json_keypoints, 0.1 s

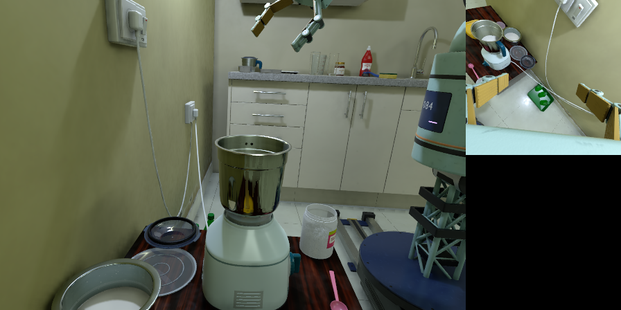R 645 -14 558, 57 20 -80, 62 -74 27, 176. Camera 701 918 474, 5 -95 -29, -100 -7 4
{"arm": {"points": [576.3, -38.0, 653.6, 584.2, 57.7, 532.0, 706.1, -86.6, 584.3]}}

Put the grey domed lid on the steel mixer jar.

{}
